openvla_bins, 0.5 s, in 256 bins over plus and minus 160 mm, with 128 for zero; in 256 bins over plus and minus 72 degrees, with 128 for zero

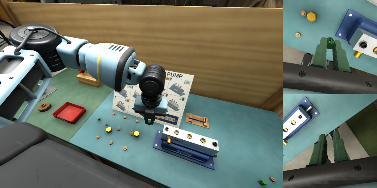R 358 112 212, 1 73 68, 71 48 -52, 13. L 34 113 445, 0 73 68, 99 11 -12, 13. Base. Camera 547, 0 -73 -68

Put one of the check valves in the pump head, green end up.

128 128 128 128 128 128 31 207 135 108 128 128 128 1 128 128 128
